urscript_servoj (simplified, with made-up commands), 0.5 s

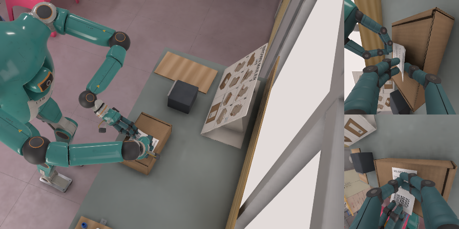R joints 103 41 -85 52 130 -62 115, 658 -53 108, 7 57 -82, -4 -82 -57, 0, tips 0 -4 145, 12 4 147, -12 6 146. L joints 93 32 -81 108 19 -87 97, 572 -28 103, 84 -7 -53, -53 3 -85, 6, tips 0 12 146, 12 -12 147, -12 -11 146. Torso joints 444. Base. Camera 903 -637 1358, -14 52 -84, 93 36 6
right: servoj([1.7962, 0.7230, -1.4851, 0.9024, 2.2645, -1.0832, 2.0117])
right: rq_move(255)
right: set_thumb([0.000, -0.004, 0.145])
right: set_index([0.012, 0.004, 0.147])
right: set_middle([-0.012, 0.006, 0.146])
left: servoj([1.6229, 0.5645, -1.4065, 1.8836, 0.3368, -1.5262, 1.6930])
left: rq_move(243)
left: set_thumb([0.000, 0.012, 0.146])
left: set_index([0.012, -0.012, 0.147])
left: set_middle([-0.012, -0.011, 0.146])
set_torso([0.444])
set_base([0.000, 0.000, 0.0000])

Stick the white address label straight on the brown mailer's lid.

right: servoj([1.7831, 0.6664, -1.4812, 0.8527, 2.2529, -1.0681, 2.0089])
right: set_thumb([0.000, -0.002, 0.145])
right: set_index([0.012, 0.001, 0.146])
right: set_middle([-0.012, 0.005, 0.146])
left: servoj([1.6228, 0.5653, -1.4067, 1.8845, 0.3364, -1.5263, 1.6932])
left: rq_move(215)
left: set_thumb([0.000, 0.021, 0.145])
left: set_index([0.012, -0.017, 0.147])
left: set_middle([-0.012, -0.016, 0.146])
